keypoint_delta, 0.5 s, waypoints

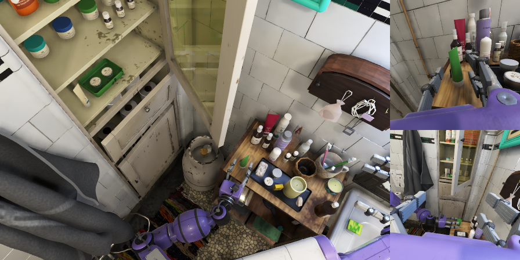R 449 695 200, -85 12 51, 53 11 84, 128. L 215 1157 405, 44 9 89, 90 -8 -43, 60. Camera 1224, 0 89 46, 100 0 0

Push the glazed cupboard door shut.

R500500500 L521470451434495538487479495
